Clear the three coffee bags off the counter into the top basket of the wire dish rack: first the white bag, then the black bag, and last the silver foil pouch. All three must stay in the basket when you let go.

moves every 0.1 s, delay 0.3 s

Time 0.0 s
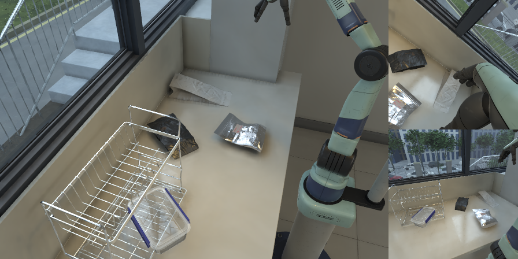C543 R572630543500600500405500533096t515488623i521606624m504606625r487607622l472604602e641635473

hold
Rt500499499i500502499
Rt500492497i500509496m500505498r500503499
Rt498485492i500517490m500512493r500509495l499505497
Rt499480487i500522484m500520486r500516490l499511492
Rt500484488i500517487m500515489r500517488l498518484
Rt499490491i500510490m500510491r500511491l499513487
Rt501496495m500506495r500507493
Rr500506495l499505494
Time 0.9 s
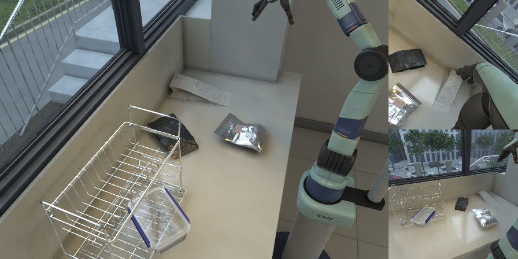C543 R572630543500600500405500533096t514470614i521623615m504622616r487619615l471612597e641635473

Ri500500499
R495508505m500501499
R488520514
R480534524500502500500
R475542530500506500500
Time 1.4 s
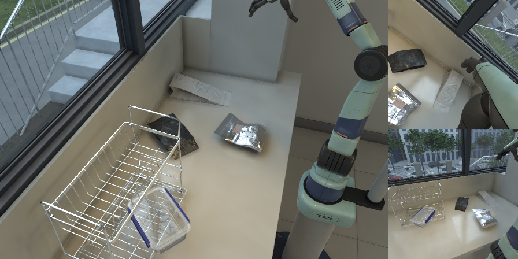C543 R572630543500600500405500533096t515464606i521630607m504630609r487631605l469625583e641635473

R471546533500510501500
R470547534500514501500
R470548535500516502500
R470548535500518502500
R470548535500520502500
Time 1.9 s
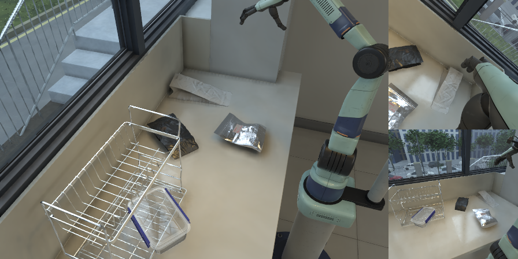C543 R561648555500600499409500542096t515464606i521630607m504630608r487631605l469626583e641636479

R470547535500521502500e490506522
R470546535501522502500e487507523
R471546535501522502500
R471545533501523502500
R472545533501523502500
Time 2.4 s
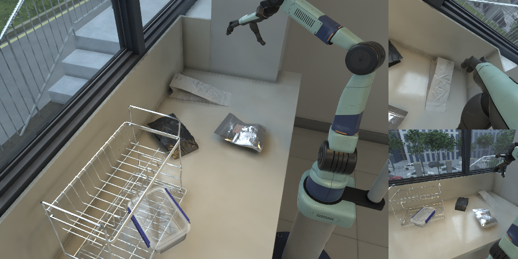C543 R548669571497600498425499567096t515464606i521630607m504630608r487631605l469626583e637639488

R472544532501523502500
R473543533501523502500
R472543532501523502500
R472543533501524502500
R472545532501524501500e460521526
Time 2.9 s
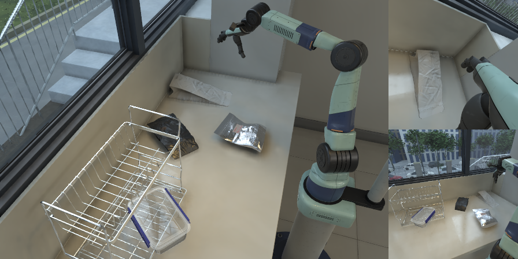C543 R536688585495600500452498588096t515464606i521630607m504630608r487631605l469626583e626643499

R472545533502524501500
R471547533502523501500
R470548534502522502500
R470549534502521502500
R471549534502520501500
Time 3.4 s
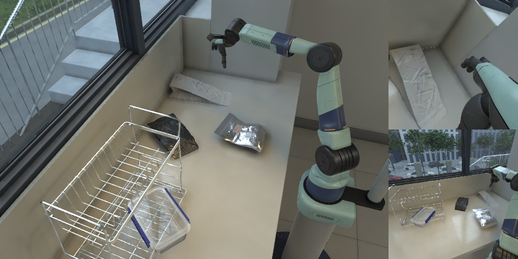C543 R526706598493600503482496598096t515464606i521630607m504630608r487631605l469626583e609653510

R471550533502518501500
R472551532502517501500
R473552531501514501500
R474553529501510501500
R478551525502506501500
